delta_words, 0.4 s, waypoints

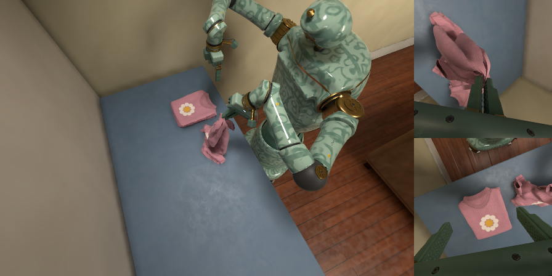R 20 672 711, 0 100 0, 27 0 -96, 110. L 64 676 450, -61 79 9, -78 -61 13, 5. Base. Camera 971, -2 89 46, 100 2 0

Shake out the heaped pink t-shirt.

R right 0 L left 13 up 80 near 23 tipaway 1 tipleft 6 open 2
